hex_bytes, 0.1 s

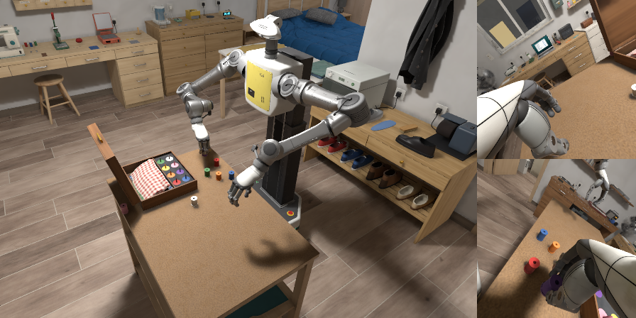R -159 966 1391, 0 100 -1, 40 -1 -92, 23, tips 15 28 134, 25 67 136, 7 68 135, -11 61 132. L 26 861 917, -11 99 0, 78 9 62, 50, tips 13 -18 134, 25 -83 136, 7 -83 135, -11 -84 131. Base. Camera 1054, 1 59 81, 100 -2 0

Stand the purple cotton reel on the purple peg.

76A853797800800800EBC80080080080080080080080080080080080080080080080080080084D800800800800800800800800800800800800800800800
